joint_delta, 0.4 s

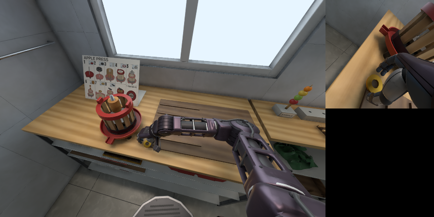R joints 65 29 -85 117 54 -59 23, 402 65 23, 0 -1 -100, 40 92 -1, 47, tips 13 9 104, 20 69 105, 5 69 105, -9 34 56, -18 33 50. Torso joints 603. Base. Camera 133 -5 527, 71 -3 -70, -4 -100 0

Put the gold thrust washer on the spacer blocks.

R469495515532407442631501t500499500i500500500m500500500r500500500l500500500 B500500500
